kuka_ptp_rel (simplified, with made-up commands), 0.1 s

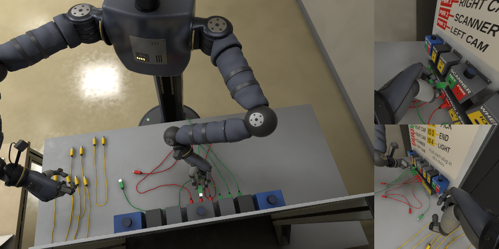R joints 95 48 -104 73 140 -63 -34, 571 -204 296, -38 28 -88, 60 80 0, 14, tips 17 26 106, 18 68 107, 6 43 74, -10 40 66, -22 40 59. L joints 88 31 -124 116 38 -106 -152, 521 235 186, 74 6 -67, 10 -99 2, 3, tips 16 -34 124, 16 -60 125, 7 -45 63, -11 -43 56, -22 -41 51. Torso joints 852. Base. Camera 681 199 1108, -41 -4 -91, -12 99 1

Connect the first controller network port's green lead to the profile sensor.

R: PTP_REL {A1 -0.03, A2 0.03, A3 0.02, A4 -0.05, A5 0.03, A6 -0.04, A7 -0.07}
R: GRIP(14.8)
L: PTP_REL {A1 -0.40, A2 -0.47, A3 -0.49, A4 -1.13, A5 -0.44, A6 0.13, A7 -0.27}
L: GRIP(0.5)
L: SET_thumb({thumb_x 0.0, thumb_y 2.5, thumb_z 1.0})
L: SET_index({index_x -0.3, index_y -2.5, index_z 1.0})
L: SET_little({little_x -0.4, little_y -0.9, little_z -1.0})
